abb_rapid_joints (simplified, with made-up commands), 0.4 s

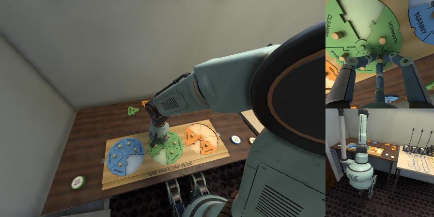R joints -25 5 125 -8 39 -2, 326 152 819, 1 0 -100, 85 53 1, 18, tips 0 -18 146, 15 8 146, -15 8 146. Torso joints 121. Base. Head -13 50. Camera 66 193 1367, 63 -14 -76, -22 -98 0
MoveAbsJ [-24.7,5.3,124.7,-8.0,38.8,-1.8], v10, fine, tool0;
g_MoveTo 18.1;
Set_thumb [0.0,-17.7,146.2];
Set_index [14.6,8.3,145.9];
Set_middle [-14.6,8.3,146.5];
Set_torso [121.1];
Set_base [0.0,0.0,0.0];
Set_head [-12.7,49.5];

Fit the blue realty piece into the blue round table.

MoveAbsJ [-24.4,2.9,122.1,-7.1,43.7,-3.1], v80, fine, tool0;
g_MoveTo 38.1;
Set_thumb [0.0,-27.2,146.2];
Set_index [22.9,13.9,146.9];
Set_middle [-23.6,13.7,146.5];
Set_base [0.0,0.3,0.0];
